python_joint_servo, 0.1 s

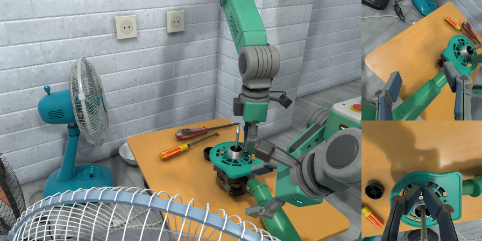R joints 73 13 65 78 77 58 -78, 479 -83 368, 1 1 -100, 49 87 1, 8. L joints 86 1 11 56 62 -39 92, 606 92 401, 14 -70 -70, -57 -63 52, 70. Torso joints 37. Base. Camera 936 429 788, -40 -79 -46, -89 46 0
right.servo_j([1.268, 0.235, 1.130, 1.368, 1.338, 1.013, -1.364])
right.gripper.move(0.008)
left.servo_j([1.493, 0.019, 0.191, 0.983, 1.084, -0.688, 1.606])
left.gripper.move(0.070)
torso.move(0.037)
base.move(0.000, 0.000, 0.000)

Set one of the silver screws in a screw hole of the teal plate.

right.servo_j([1.262, 0.225, 1.140, 1.357, 1.336, 1.022, -1.234])
right.gripper.move(0.000)
